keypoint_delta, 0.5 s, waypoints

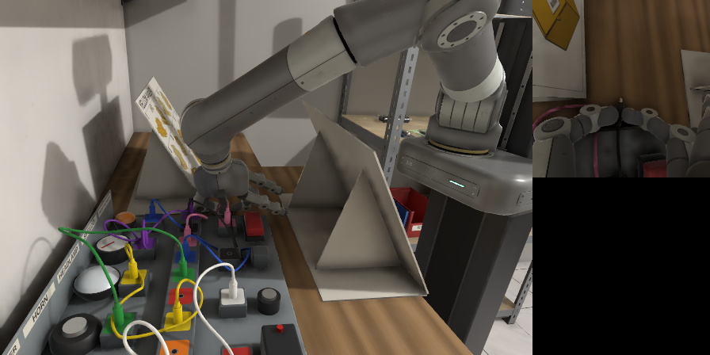R -59 388 733, 13 85 51, 98 -20 8, 4, tips 0 -16 159, 30 118 162, 0 11 161, -30 118 163. Base. Camera 1267, 2 38 93, 100 -6 0

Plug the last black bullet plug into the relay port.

R500476500505499501496501500t500516489i500485510m500476483r500485510 B500500500
